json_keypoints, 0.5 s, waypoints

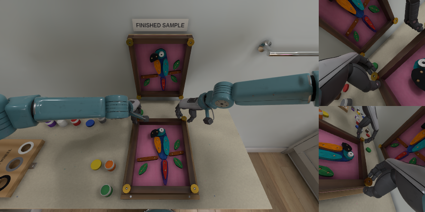R 526 -118 61, 0 0 -100, 62 78 0, 32, tips 15 24 124, 23 73 126, 7 69 126. L 524 106 62, 0 0 -100, -100 5 0, 30, tips 15 -25 124, 24 -69 125, 6 -69 125. Base. Head 0 49. Camera 166 0 553, 66 0 -75, 0 -100 0
{"right": {"points": [526.1, -117.1, 181.3, 509.8, -137.9, 61.4, 541.9, -97.4, 61.2], "thumb": [15.4, 24.4, 124.5], "index": [23.0, 72.9, 126.1], "middle": [6.6, 69.2, 125.6]}, "left": {"points": [524.3, 105.9, 182.1, 499.3, 107.1, 62.2, 548.8, 104.4, 62.1], "thumb": [15.4, -24.8, 124.1], "index": [24.3, -69.1, 125.1], "middle": [6.1, -69.5, 125.3]}, "base": [0.0, 0.0, 0.000], "head": [0.000, 0.849]}

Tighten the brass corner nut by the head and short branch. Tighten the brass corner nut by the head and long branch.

{"right": {"points": [524.1, -114.1, 181.3, 522.1, -139.6, 61.5, 526.5, -90.1, 61.2], "thumb": [15.3, 24.5, 124.5], "index": [24.5, 69.9, 125.5], "middle": [6.6, 68.9, 125.1]}, "left": {"points": [523.0, 105.8, 182.8, 502.3, 93.7, 62.8, 544.1, 117.6, 62.8], "thumb": [15.0, -24.8, 123.3], "index": [24.3, -68.7, 125.0], "middle": [6.0, -68.8, 125.2]}, "base": [0.0, 0.1, 0.000], "head": [-0.015, 0.851]}
